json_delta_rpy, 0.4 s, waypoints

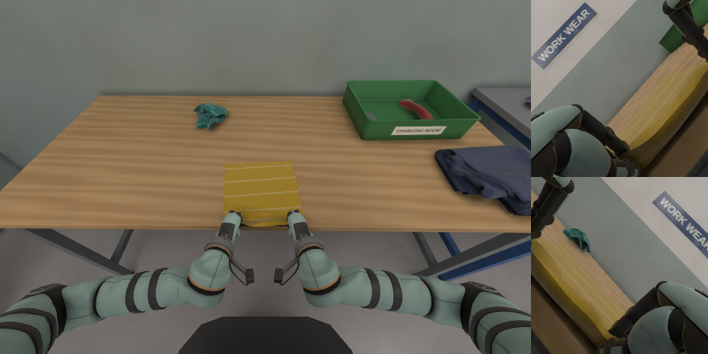R 416 -69 24, 54 8 -84, 83 12 54, 0, tips 12 30 106, 15 44 106, 6 42 107. L 415 76 22, 54 -7 -84, -83 12 -54, 0, tips 13 -32 106, 18 -44 106, 1 -41 107. Base. Head 0 42. Camera 151 0 543, 63 0 -77, 0 -100 0

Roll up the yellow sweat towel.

{"right": {"position": {"x": -6.1, "y": -0.6, "z": 2.6}, "rotation": {"roll": 0.0, "pitch": 0.8, "yaw": 0.0}, "thumb": {"thumb_x": 2.2, "thumb_y": 23.2, "thumb_z": -8.7}, "index": {"index_x": 1.3, "index_y": -12.8, "index_z": -4.7}, "middle": {"middle_x": -1.8, "middle_y": -9.1, "middle_z": -4.8}}, "left": {"position": {"x": -5.2, "y": 1.0, "z": 2.4}, "rotation": {"roll": 0.0, "pitch": 0.8, "yaw": 0.0}, "thumb": {"thumb_x": 1.6, "thumb_y": -21.0, "thumb_z": -7.9}, "index": {"index_x": -1.2, "index_y": 11.8, "index_z": -5.0}, "middle": {"middle_x": 2.5, "middle_y": 8.4, "middle_z": -4.7}}, "base": {"forward": 0.0, "left": -0.1, "turn_left": 0.0}, "head": {"pan": -0.1, "tilt": 0.0}}
